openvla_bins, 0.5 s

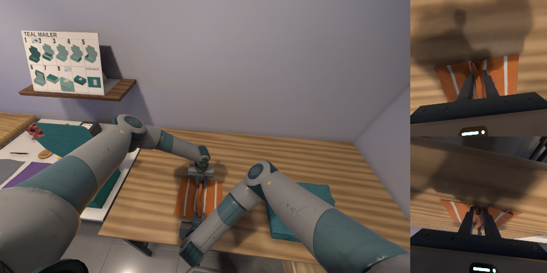R -29 390 797, 6 3 100, -100 -6 6, 26. L -20 279 913, -1 75 66, 100 6 -6, 26. Base. Head 8 45. Camera 1660, 0 -70 -71

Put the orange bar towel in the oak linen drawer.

130 128 128 127 127 128 18 130 128 128 128 128 128 18 128 128 128 128 128
